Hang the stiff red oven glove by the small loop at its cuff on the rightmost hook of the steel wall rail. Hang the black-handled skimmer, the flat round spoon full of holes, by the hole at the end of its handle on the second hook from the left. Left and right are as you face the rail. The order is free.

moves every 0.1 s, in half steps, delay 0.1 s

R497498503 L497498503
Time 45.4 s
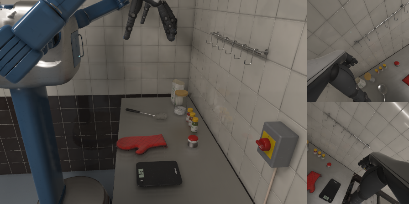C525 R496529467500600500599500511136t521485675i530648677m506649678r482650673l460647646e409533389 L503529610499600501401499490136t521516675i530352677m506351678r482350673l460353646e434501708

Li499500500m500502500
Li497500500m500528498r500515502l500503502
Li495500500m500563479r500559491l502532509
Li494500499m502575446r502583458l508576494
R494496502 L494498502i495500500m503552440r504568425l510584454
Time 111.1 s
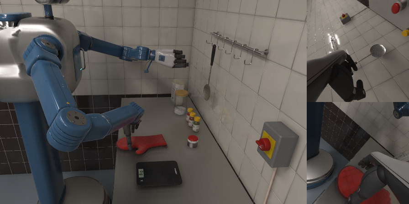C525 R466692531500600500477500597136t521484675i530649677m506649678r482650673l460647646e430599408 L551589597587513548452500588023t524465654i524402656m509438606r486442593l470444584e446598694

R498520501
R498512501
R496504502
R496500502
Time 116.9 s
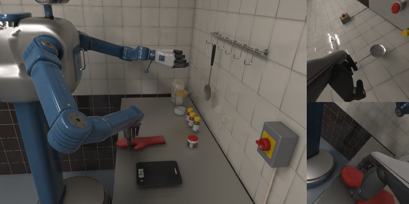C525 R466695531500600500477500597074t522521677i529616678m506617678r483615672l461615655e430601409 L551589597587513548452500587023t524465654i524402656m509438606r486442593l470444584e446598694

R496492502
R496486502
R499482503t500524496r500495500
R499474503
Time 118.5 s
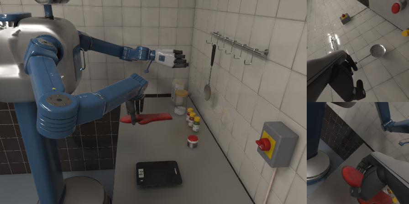C525 R476645522507600502475500597065t522525676i530612678m506612678r482610672l461611655e426578399 L551589597587513548452500588023t524465654i524402656m509438606r486442593l470444584e446598694

R539406463500500496500
R539406463500500496500
R541406462500500494500e500468496
R541406462500498494500e503470497
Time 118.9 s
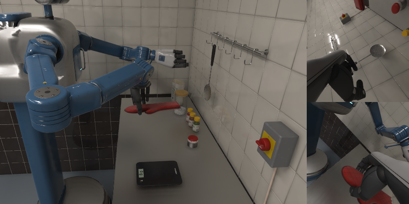C525 R485625513511599503475500597064t522526676i530611678m506612678r482609672l461611655e423571396 L551589597587513548452500588023t524465654i524402656m509438606r486442593l470444584e446598694

R541404464500500494500e510474503
R541406462500500494500
R541406462500500494500
R541406462500500494500
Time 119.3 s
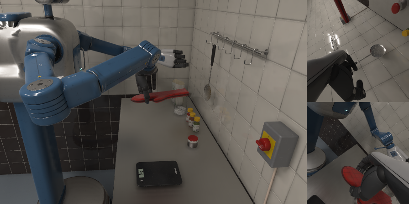C525 R494605505516599505474500597064t522526676i530611678m506611678r482609672l461611655e423565395 L551589597587513548452500588023t524465654i524402656m509438606r486442593l470444584e446598694

R541404464500500494500
R541404462500500494500
R540408460499500492500e521478509
R543412457501498491500
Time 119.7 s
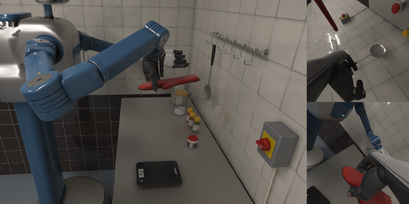C525 R503585496520598506474500596064t522526676i530611678m506611678r482609672l461611655e425561396 L551589597587513548452500588023t524465654i524402656m509438606r486442593l470444584e446598694

R543416452501498493500
R545424445500500494500
R549430439499500492500
R549434439501500491500
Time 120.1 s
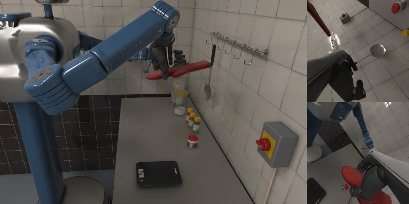C525 R514568484525596508472499596064t522526676i530611678m506611678r482609672l461611655e429558398 L551589597587513548452500588023t524465654i524402656m509438606r486442593l470444584e445598694

R549438441501500491500t499524495m499493498
R548446448499500492500e532482519
R547456461497500493500e535482522
R544468476e538488525
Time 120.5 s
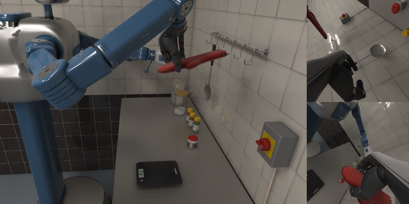C525 R525557473530595510471499596064t522526676i530611678m505611678r482609672l461611655e434554401 L551589597587513548452500587023t524465654i524402656m509438606r486442593l470444584e446598694

R540480488498502496500e541492526
R536488498e532490521
R529496501e530494520
R519498503
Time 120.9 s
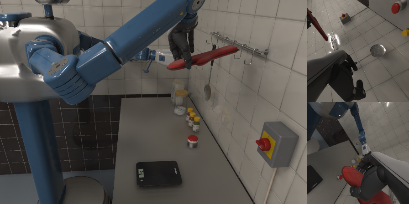C525 R534555471530595510472499596064t522526676i530611678m505611678r482609672l461611655e439553405 L551589597587514548452500587023t524465654i524402656m509438606r486442593l470444584e445597694

R510498504
R504494505
hold
hold
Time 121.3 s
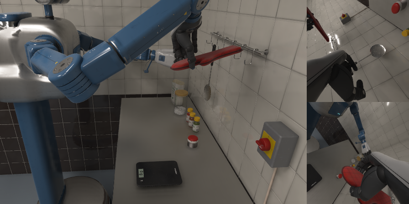C525 R535555471531595509472500596064t522526676i530611678m505611678r482609672l461611655e441553406 L551589597587513548452500587023t524465654i524402656m509438606r486442593l470444584e445598694

R497496503499500498500
hold
hold
R499500503
R502504504
